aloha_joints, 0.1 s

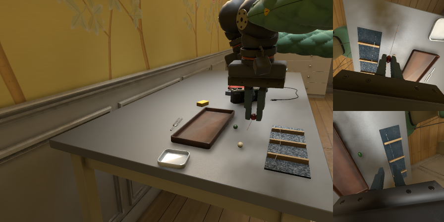R joints 97 15 -84 98 118 -95 7, 625 158 144, -34 6 -94, -92 18 35, 24. L joints 125 61 -117 121 110 -81 -45, 638 290 115, -2 -10 -99, 98 -18 0, 13. Torso joints 461. Camera 666 814 291, 32 -90 -31, -95 -32 -4
[2.178, 1.059, -2.051, 2.112, 1.912, -1.408, -0.790, 0.11, 1.691, 0.261, -1.458, 1.712, 2.053, -1.662, 0.120, 0.22, 0.461]

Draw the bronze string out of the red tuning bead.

[2.178, 1.059, -2.051, 2.111, 1.912, -1.408, -0.790, 0.08, 1.677, 0.245, -1.468, 1.710, 2.029, -1.645, 0.124, 0.22, 0.461]
